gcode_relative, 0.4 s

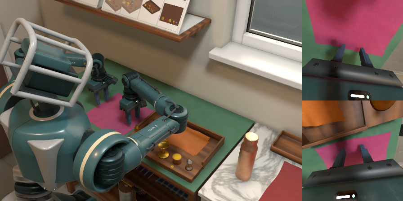R 447 48 34, -1 0 -100, -100 3 1, 44. L 456 254 40, 0 0 -100, -100 2 0, 44. Base. Camera -368 -743 983, 61 51 -60, 63 -77 -2

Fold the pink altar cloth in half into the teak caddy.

T1 G91 G1 X5.2 Y-3.0 Z-16.8
T2 G91 G1 X1.8 Y-3.2 Z-22.7 A0.0 B-0.1 C-0.5 S44.2
